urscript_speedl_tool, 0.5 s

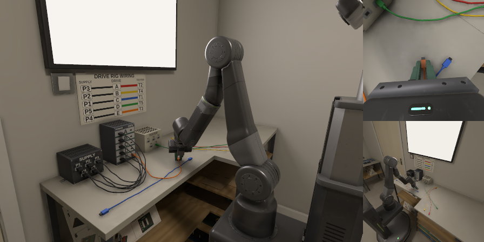R -7 443 966, -8 87 49, 99 0 15, 13. Base. Camera 459, 0 25 97, 100 -2 0

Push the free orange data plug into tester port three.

speedl(in_tool([0.047, -0.010, -0.030, 0.06, 0.01, -0.12]), a=5)
rq_move(255)
set_base([0.000, 0.000, 0.000])
